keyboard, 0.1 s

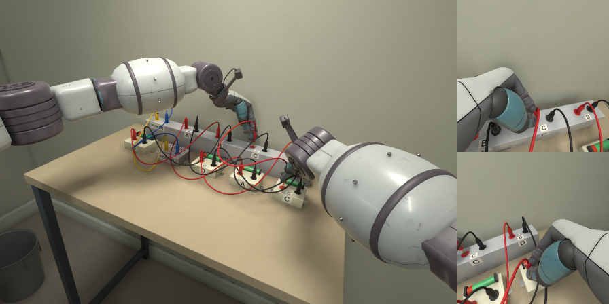R 220 400 625, -31 81 51, 89 5 45, 0, tips 19 45 153, 25 70 156, 9 56 79. L 121 358 806, 49 81 -32, -39 -13 -91, 0, tips 16 -48 153, 24 -72 157, 9 -56 78. Base. Camera 483, 5 48 88, 99 -11 0

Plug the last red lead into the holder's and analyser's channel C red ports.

R> f3 L> f1
